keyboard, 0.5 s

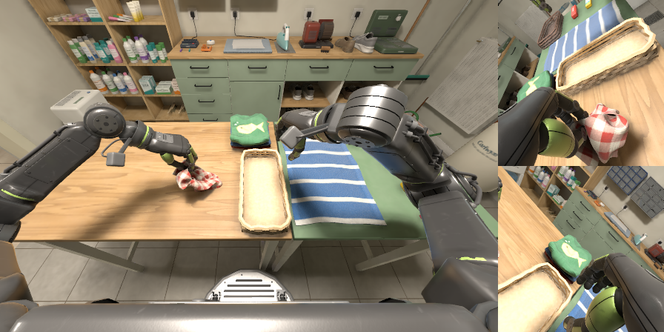R 97 300 319, -7 98 19, -35 -20 92, 50, tips 15 14 125, 21 79 125, 4 79 125, -12 80 122, -28 82 109. L -197 401 325, 2 100 2, -95 3 -32, 0, tips 16 -50 120, 26 -57 126, 4 -55 124, -12 -51 122, -27 -53 109. Base. Head 0 50. Camera 512, 0 77 64, 100 0 0

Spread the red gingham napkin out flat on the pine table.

L> a2 r31 w1 i1 q2 l1
